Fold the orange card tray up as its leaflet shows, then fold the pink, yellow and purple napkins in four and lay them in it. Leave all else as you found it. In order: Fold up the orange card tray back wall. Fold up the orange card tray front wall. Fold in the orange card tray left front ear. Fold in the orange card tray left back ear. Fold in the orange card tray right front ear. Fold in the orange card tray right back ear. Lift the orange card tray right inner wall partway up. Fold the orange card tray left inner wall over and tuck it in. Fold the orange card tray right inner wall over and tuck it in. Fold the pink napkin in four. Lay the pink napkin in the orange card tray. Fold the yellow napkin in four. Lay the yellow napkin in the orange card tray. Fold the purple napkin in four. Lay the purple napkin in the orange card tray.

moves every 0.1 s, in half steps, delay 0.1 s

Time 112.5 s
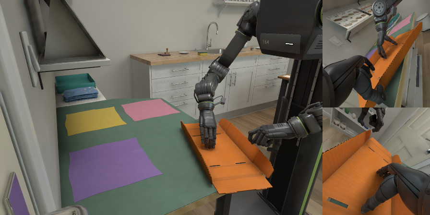C522 R551606423500600501498501400081t513490603i518589604m503590605r490590602l476588586e579557513 L585596389470595509590532471027t513488590i514433591m506463563r492467556l482467550e646512328

L523496443499518492500
L521496444499518492500
L518496452499516494500
L514498463497512496500
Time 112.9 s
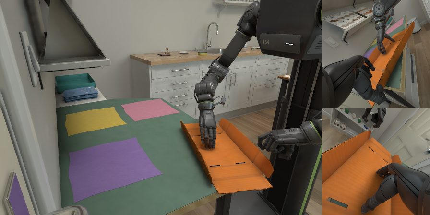C522 R551606423500600501498501400081t513490603i518589604m503590605r490590602l476588586e579557513 L589595379474596511588528461027t513488590i514433591m506463563r492467556l482467550e653504327

L508498478
hold
L502500498
hold
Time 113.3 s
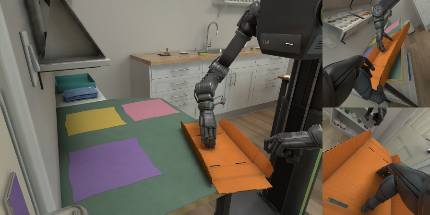C522 R551606423500600501498501400081t513490603i518589604m503590605r490590602l476588586e579557513 L590594374476597511586526456027t513488590i514433591m506463562r492467556l482467550e655501327

hold
hold
hold
L502500502
Rm503494502
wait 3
Rm503495502 Lt512494503i499493503m499500504r500500501
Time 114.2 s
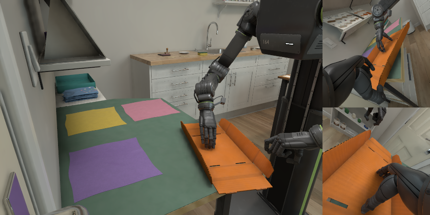C522 R551606423500600502498502400081t513490603i518589604m503590605r490590602l476588586e579557513 L591595374476597511586526456027t513488590i514433591m506463563r492467556l482467550e655501327

Lt533478502i501477506m498491527r500501512l500500504
Lt543460492i505458498m497455543r497480539l497493525
Lt534447478i506457488m498418525r494437540l489464537
Lt509445469i507472487m500417497r494412512l482439523
